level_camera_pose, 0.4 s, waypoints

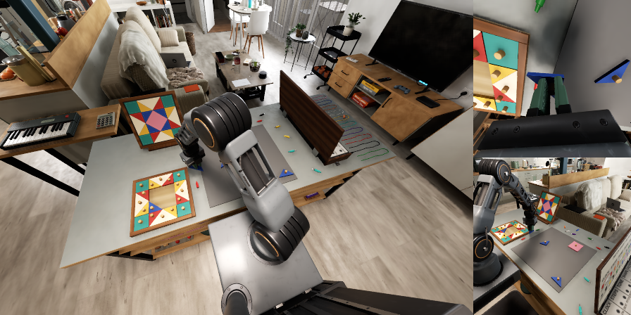R -199 648 430, 0 100 1, 71 0 71, 12. Base. Camera 736, 0 81 59, 100 0 0
R450662358500600501571500571012 B500500500

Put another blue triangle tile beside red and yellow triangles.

R426665341499600500580500560000
